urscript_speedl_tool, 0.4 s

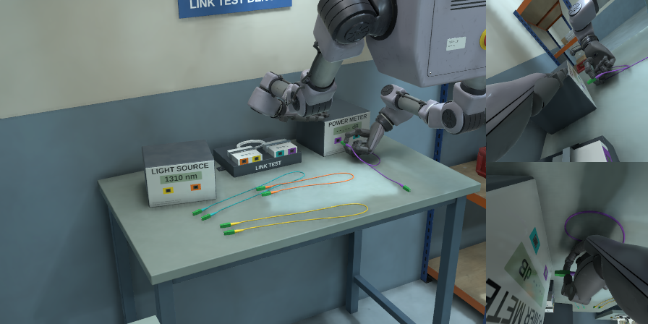R 314 740 1811, -99 9 6, 7 96 -28, 0, tips 13 38 109, 22 55 111, 5 45 63, -12 43 56, -28 40 51. L 187 708 1831, 28 94 20, -79 35 -51, 29, tips 55 -104 74, 30 -143 98, 5 -153 102, -20 -144 97, -44 -122 85. Base. Camera 789, -1 40 92, 100 3 0

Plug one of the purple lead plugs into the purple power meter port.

speedl(in_tool([0.027, -0.007, 0.022, -0.02, -0.07, 0.04]), a=5) # right
rq_move(255) # right
set_thumb([0.000, 0.000, 0.000]) # right
set_index([0.000, 0.000, 0.000]) # right
set_middle([0.000, 0.000, 0.000]) # right
set_ring([0.000, 0.000, 0.000]) # right
set_little([0.000, 0.000, 0.000]) # right
speedl(in_tool([0.000, 0.000, 0.000, 0.00, 0.00, 0.00]), a=5) # left
rq_move(217) # left
set_thumb([0.000, 0.000, 0.000]) # left
set_index([0.000, 0.001, -0.002]) # left
set_middle([0.000, 0.000, 0.000]) # left
set_ring([0.000, 0.002, 0.003]) # left
set_little([0.000, 0.000, 0.000]) # left
set_base([0.000, 0.000, 0.000])
